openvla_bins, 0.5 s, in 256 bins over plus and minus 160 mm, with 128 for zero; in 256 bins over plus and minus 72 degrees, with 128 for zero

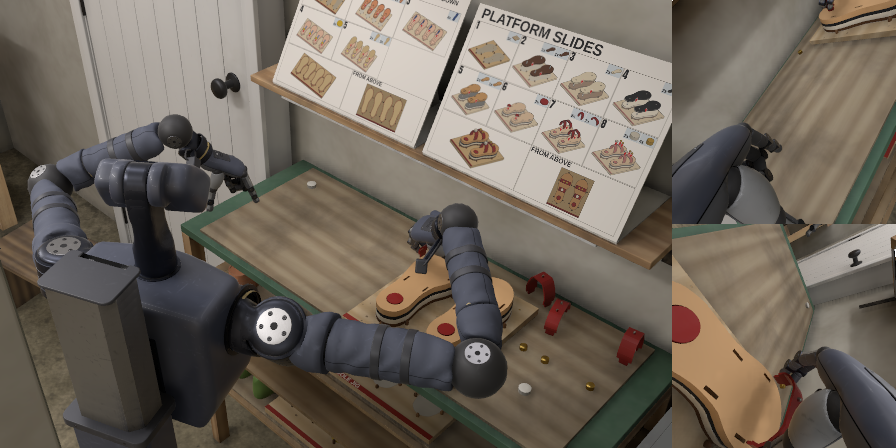R 211 65 1735, 35 51 79, -70 -42 58, 83, tips 15 -5 125, 24 93 125, 6 93 125, -10 42 56, -22 42 51. L -234 -50 1881, 1 81 59, -96 19 -23, 63, tips 15 6 124, 15 -100 125, 6 -43 74, -10 -41 66, -22 -39 60. Base. Camera 1991, -1 -81 -59

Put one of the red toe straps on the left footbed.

128 129 128 128 128 128 180 128 128 128 128 128 128 128 128 128 128 128 128 128 128 128 128 128 128 128 128 128 168 128 128 128 128 128 128 128 128 128 128 128 128 128 128 128 128 128 128
